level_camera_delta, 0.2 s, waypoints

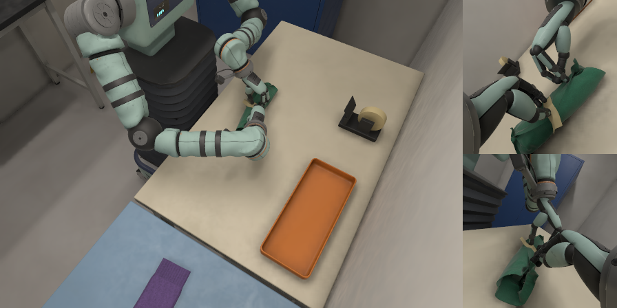R 60 839 652, -10 86 50, 40 -42 81, 0, tips 11 49 100, 17 34 102, 3 39 105. L 73 839 712, 0 100 0, -91 0 42, 12, tips 12 -27 104, 18 -51 105, 4 -52 105. Base. Camera 883, -1 85 52, 100 1 0

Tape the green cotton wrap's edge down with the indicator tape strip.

R500500500500500502500t506526479i496479484m501487491 L499503500500500500501t500500500i500499500m500501500 B500500500
